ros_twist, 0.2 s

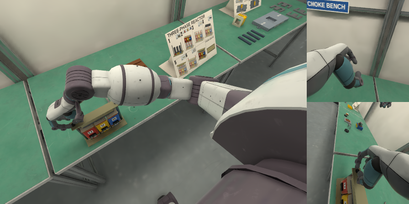R 540 78 930, 0 0 -100, 50 86 0, 0, tips 16 45 135, 35 67 136, 9 56 95. L 758 480 1145, 52 -52 -67, -84 -44 -32, 18, tips 24 -31 134, 25 -86 135, 8 -54 93. Base. Camera 128 -41 1500, 45 -32 -83, -58 -82 0

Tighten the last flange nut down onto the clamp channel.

right_twist: {linear: {x: 0.000, y: 0.000, z: 0.000}, angular: {x: 0.00, y: 0.00, z: 0.00}}
right_gripper: {position: 0.000}
right_thumb: {thumb_x: 0.009, thumb_y: -0.004, thumb_z: -0.004}
right_index: {index_x: -0.011, index_y: 0.004, index_z: -0.005}
right_middle: {middle_x: 0.000, middle_y: 0.000, middle_z: 0.000}
left_twist: {linear: {x: 0.000, y: 0.000, z: 0.000}, angular: {x: 0.00, y: 0.00, z: 0.00}}
left_gripper: {position: 0.018}
left_thumb: {thumb_x: 0.000, thumb_y: 0.000, thumb_z: 0.000}
left_index: {index_x: 0.000, index_y: 0.000, index_z: 0.000}
left_middle: {middle_x: 0.000, middle_y: 0.000, middle_z: 0.000}
cmd_vel: {linear: {x: 0.000, y: 0.000}, angular: {z: 0.00}}
